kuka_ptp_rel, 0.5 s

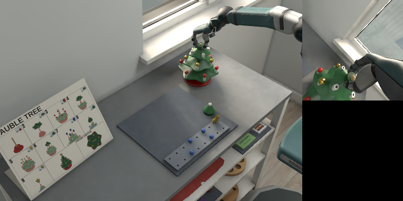R joints 1 26 83 34 -2, 703 7 206, 0 -3 -100, 100 2 0, 24, tips 15 25 124, 24 62 125, 6 66 125. Torso joints 585. Camera -145 1190 1195, 52 -52 -68, -71 -71 0

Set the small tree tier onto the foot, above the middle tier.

PTP_REL {A1 0.06, A2 0.31, A3 -0.08, A4 -0.22, A5 -0.04}
GRIP(9.6)
SET_thumb({thumb_x 1.5, thumb_y -1.2, thumb_z 0.0})
SET_index({index_x 0.0, index_y 2.0, index_z 0.5})
